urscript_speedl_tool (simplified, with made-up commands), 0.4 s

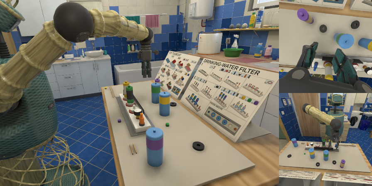R 31 248 945, -1 100 0, 9 0 -100, 56. Base. Camera 431, -2 37 93, 100 5 0

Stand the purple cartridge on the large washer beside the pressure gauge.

speedl(in_tool([0.162, -0.200, 0.043, 0.00, 0.00, 0.00]), a=5)
rq_move(127)
set_base([0.000, 0.000, 0.000])
